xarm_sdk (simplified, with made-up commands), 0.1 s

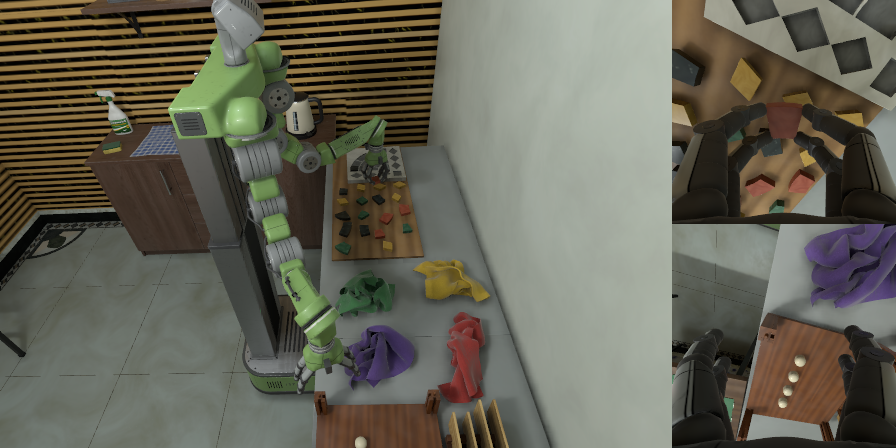R 244 -606 179, 0 0 -100, 96 28 0, 126, tips 18 -74 147, 18 74 147, -18 74 147, -18 -74 147. L 436 345 80, 0 -1 -100, 92 39 0, 36, tips 18 26 146, 18 -26 146, -18 -20 146, -18 19 147. Base. Camera 325 -1084 1129, -4 74 -68, 100 0 -6
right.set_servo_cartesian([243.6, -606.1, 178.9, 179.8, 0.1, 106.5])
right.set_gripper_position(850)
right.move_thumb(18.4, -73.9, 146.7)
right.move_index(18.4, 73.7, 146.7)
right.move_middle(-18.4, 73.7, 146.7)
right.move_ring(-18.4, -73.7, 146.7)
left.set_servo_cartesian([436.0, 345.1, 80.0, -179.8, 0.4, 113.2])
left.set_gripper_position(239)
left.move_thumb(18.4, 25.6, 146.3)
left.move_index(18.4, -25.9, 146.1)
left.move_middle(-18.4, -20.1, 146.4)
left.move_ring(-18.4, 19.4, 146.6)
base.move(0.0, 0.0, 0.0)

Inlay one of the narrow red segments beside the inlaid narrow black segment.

right.set_servo_cartesian([243.7, -606.3, 178.8, 179.8, 0.1, 106.5])
right.move_index(18.4, 73.6, 146.7)
right.move_middle(-18.4, 73.6, 146.7)
right.move_ring(-18.4, -73.6, 146.7)
left.set_servo_cartesian([418.2, 406.0, 79.1, -180.0, -0.1, 136.4])
left.set_gripper_position(139)
left.move_thumb(18.4, 18.0, 144.1)
left.move_index(18.4, -13.1, 142.6)
left.move_middle(-18.4, -5.9, 141.9)
left.move_ring(-18.4, 5.2, 142.0)
base.move(0.1, -0.1, 0.0)
